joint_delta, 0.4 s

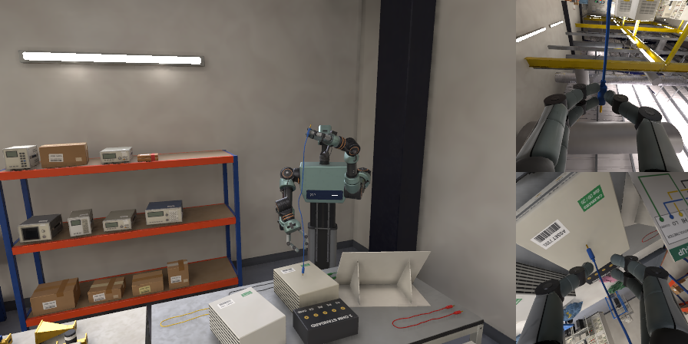R joints 34 -2 99 23 -107 -82, 617 -137 258, 37 40 -84, -15 92 37, 24, tips 0 -21 145, 12 20 146, -12 20 146. L joints 83 -17 67 56 -52 -117, 669 -92 841, 47 -81 34, 87 50 0, 5, tips 0 12 144, 12 -11 146, -12 -11 146. Torso joints 823. Base. Camera 2079 -95 939, -97 -17 -19, -16 99 -2

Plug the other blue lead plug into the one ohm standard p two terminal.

R552495306493546414501t500500500i500500501m500500501 L500500501500500501495t500479489i500521489m500519491 B500500500
